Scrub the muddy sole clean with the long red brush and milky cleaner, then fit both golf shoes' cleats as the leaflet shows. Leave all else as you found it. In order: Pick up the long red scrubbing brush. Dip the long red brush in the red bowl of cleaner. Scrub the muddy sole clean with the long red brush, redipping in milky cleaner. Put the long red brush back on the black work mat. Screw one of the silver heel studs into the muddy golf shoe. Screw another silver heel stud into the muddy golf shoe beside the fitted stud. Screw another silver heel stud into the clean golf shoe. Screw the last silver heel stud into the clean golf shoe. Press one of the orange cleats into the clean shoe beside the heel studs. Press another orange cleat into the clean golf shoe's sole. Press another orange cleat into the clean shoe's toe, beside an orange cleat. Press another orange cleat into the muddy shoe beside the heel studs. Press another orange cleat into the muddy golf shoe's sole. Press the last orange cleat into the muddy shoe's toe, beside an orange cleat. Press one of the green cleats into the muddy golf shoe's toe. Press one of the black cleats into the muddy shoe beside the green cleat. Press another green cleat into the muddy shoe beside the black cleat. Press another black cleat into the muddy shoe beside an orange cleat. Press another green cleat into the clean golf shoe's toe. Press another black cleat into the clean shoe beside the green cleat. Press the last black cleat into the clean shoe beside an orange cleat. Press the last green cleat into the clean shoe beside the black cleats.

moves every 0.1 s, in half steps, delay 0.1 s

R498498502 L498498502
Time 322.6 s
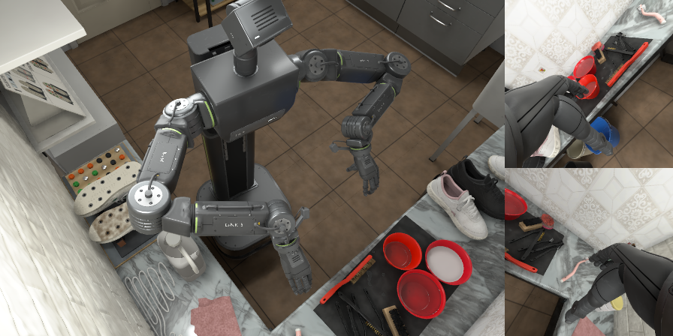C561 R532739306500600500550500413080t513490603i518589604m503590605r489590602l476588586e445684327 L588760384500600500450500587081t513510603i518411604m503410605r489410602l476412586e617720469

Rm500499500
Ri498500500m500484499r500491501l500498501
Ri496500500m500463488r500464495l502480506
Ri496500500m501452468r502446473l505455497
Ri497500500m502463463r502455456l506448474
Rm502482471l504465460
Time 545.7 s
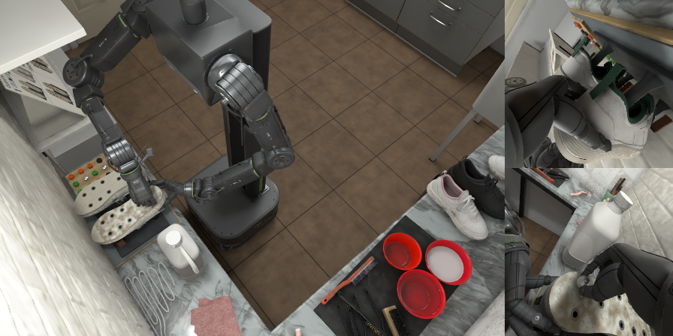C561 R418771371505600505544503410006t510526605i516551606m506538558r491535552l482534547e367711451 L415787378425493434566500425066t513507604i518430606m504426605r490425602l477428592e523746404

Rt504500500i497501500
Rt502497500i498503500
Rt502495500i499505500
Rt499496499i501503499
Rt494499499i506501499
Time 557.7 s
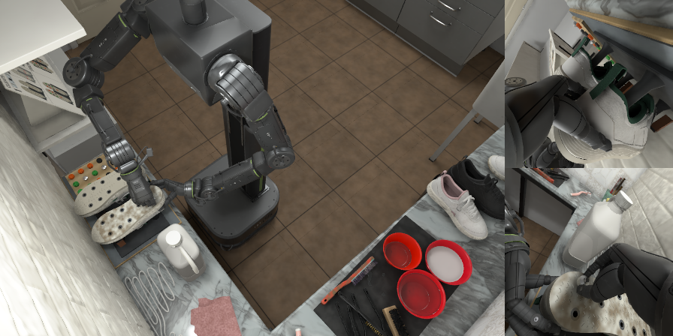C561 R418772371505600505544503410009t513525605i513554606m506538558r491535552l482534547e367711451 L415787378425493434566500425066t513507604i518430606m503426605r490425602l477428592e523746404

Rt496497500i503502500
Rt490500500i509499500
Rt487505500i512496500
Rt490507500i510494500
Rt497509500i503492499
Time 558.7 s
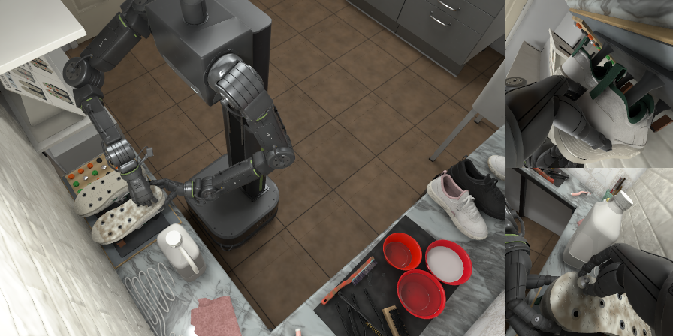C561 R418772371505600505544503410001t504529605i521549606m506538558r491535552l482534547e367711451 L415787378425493434566500425066t513507604i518430606m503426605r490425602l477428592e523746404

Rt511509497i496490496
Rt511510496i496490495 Lt499467502m501515498l500503501
Rt511511496i496489495
Rt510512495i496488495
Rt509513495
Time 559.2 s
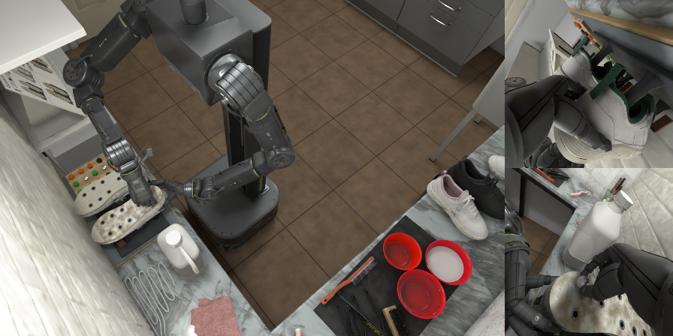C561 R418772371505600505544503410005t509527605i517551606m506538558r491535552l482534547e367711451 L415787378425493434566500425066t513507604i518430606m504426606r490425602l477428592e523746404

Rt508514495
Rt503500500i497501500
Rt502497500i498504500
Rt502496500i498505500
Rt499497500i502503500
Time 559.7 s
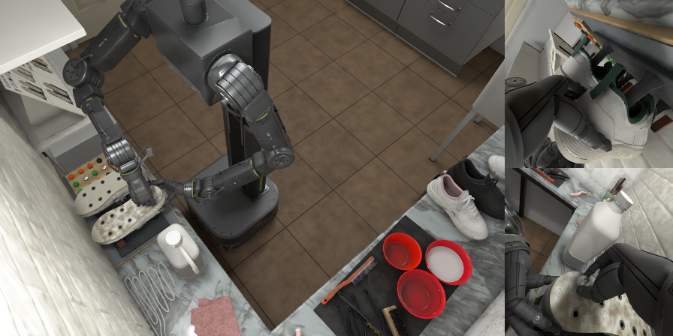C561 R418772371505600505544503410010t514524605i513555606m506538558r491535552l482534547e367711451 L415787378425493434566500425066t513507604i518430606m504426606r490425602l477428592e523746404

Rt493499500i507501500
Rt487503500i511497500
Rt487506500i511494500
Rt493507499i506493499
Rt502510499i499490498
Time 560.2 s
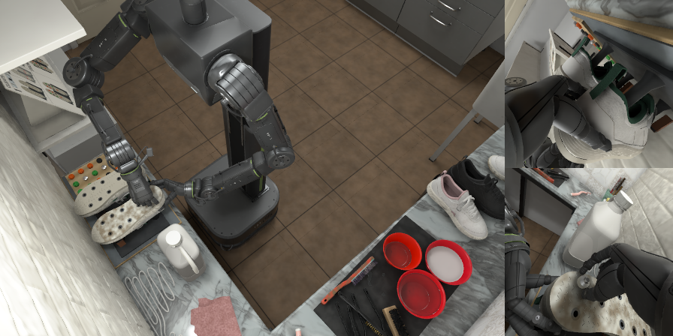C561 R418772371505600506544503410006t500526605i525552606m506538558r491535552l482534547e367711451 L415787378425493434566500425066t513507604i518431606m504426606r490425602l477428592e523746404

Rt509513498i494487496
Rt510512498i493487496
Rt511507499i495491497
Rt511508499
Rt511508498i496491496
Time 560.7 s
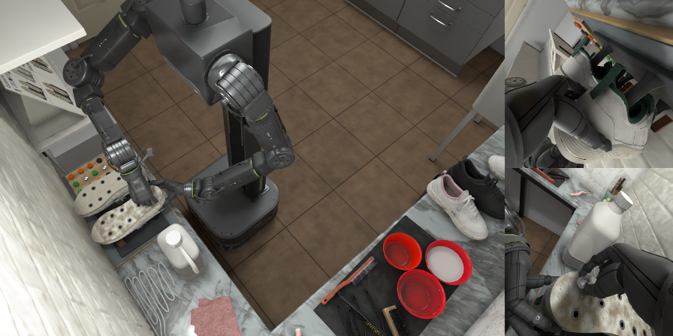C561 R418771371505600505544503410001t504529605i521549606m506538558r491535552l482534547e367711451 L415787378425493434566500425066t513507604i518430606m504426606r490425602l477428592e523746404

Rt511510497i495490496
Rt511510496i495489495
Rt511512495i496488495
hold
hold
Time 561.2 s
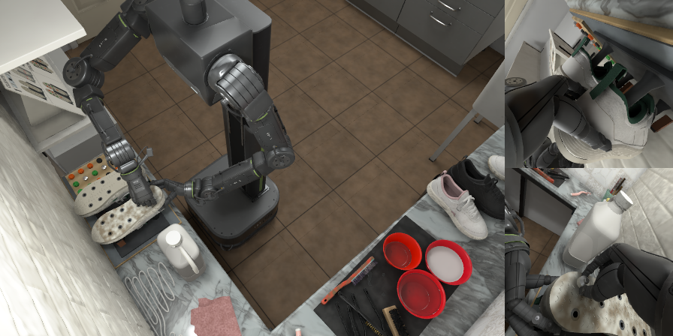C561 R418772371505600505544503410006t510526605i515552606m506538558r491535552l482534547e367711451 L415787378425493434566500425066t513507604i518431606m504426606r490425602l477428592e523746404

Ri500487496
Rt503498500i498502500
Rt503495500i498505500 Li499517497l501502500
Rt501495500
Rt495498500i504502500
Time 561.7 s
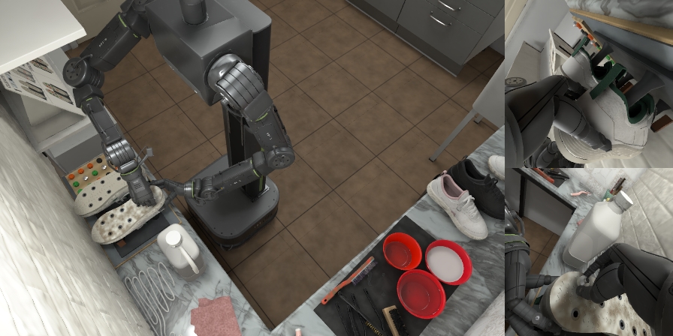C561 R418772371505600505544503410012t514522605i513556606m506538558r491535552l482534547e367711451 L415787378425493434566500425066t513507604i517431606m504427606r490425602l477428592e523746404

Rt489502500i510498500
Rt487505500i513495500
Rt491507500i509494500
Rt499509500i502492499
Rt506512499i495488497
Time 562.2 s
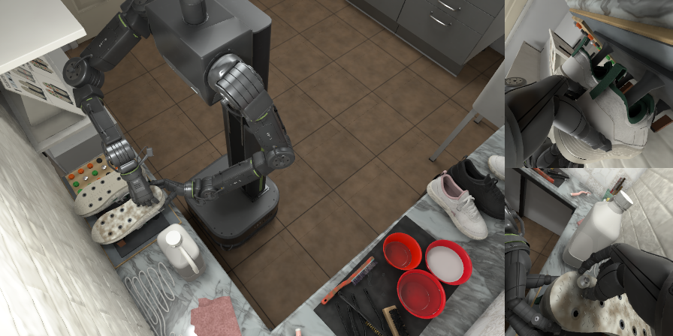C561 R418772371505600506544503410004t501528605i526550606m506538558r491535552l482534547e367711451 L415787378425493434566500425066t513507604i517431606m504427606r490425602l477428592e523746404

Rt510513497i493486495
Rt511508499i494490497
Rt511507498
Rt511508498i495491496
Rt511509497i495490495 Lt498467502l500503501
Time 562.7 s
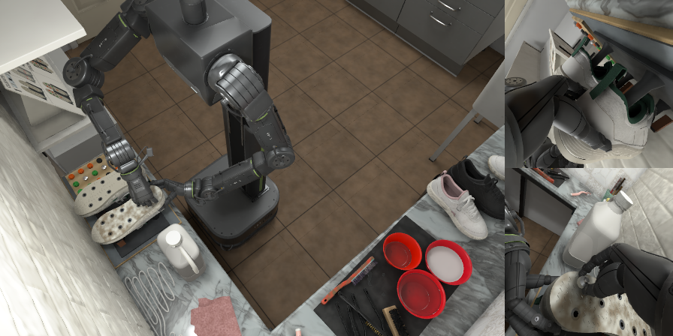C561 R418772371505600505544503410002t505529605i521549606m506538558r491535552l482534547e367711451 L415787378425493434566500425066t513507604i517431606m504427606r490425602l477428592e523746404

hold
Rt510512496i495489495
Rt509513495
Rt509513495
hold
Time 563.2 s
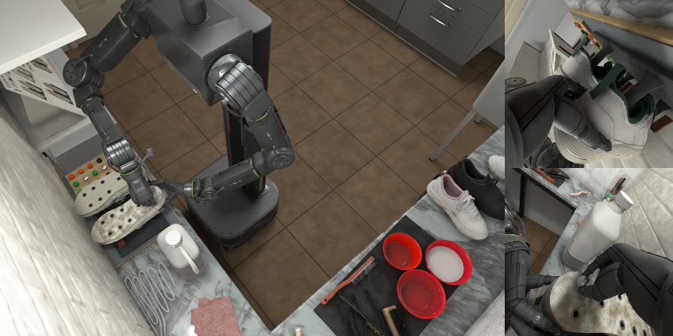C561 R418772371505600506544503410006t511526605i514552606m506538558r491535552l482534547e367711451 L415787378425493434566500425066t513507604i517431606m504427606r490425602l477428592e523746404

Rt503499500i499501500
Rt502496500i498504500
Rt501495500i498504500
Rt497497500i502503500
R500500502t491500500i508500500
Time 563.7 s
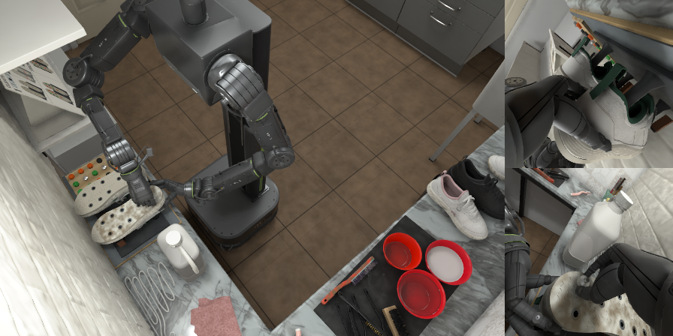C561 R418772371505600505544503410013t514522605i513556606m506538558r491535552l482534547e367711451 L415787378425493434566500425066t513507604i517431606m504427606r490425602l477428592e523746404

Rt487504500i512496500
Rt488506500i511494500
Rt495508499i505493499
Rt504511499i498490498
Rt510513498i494487496
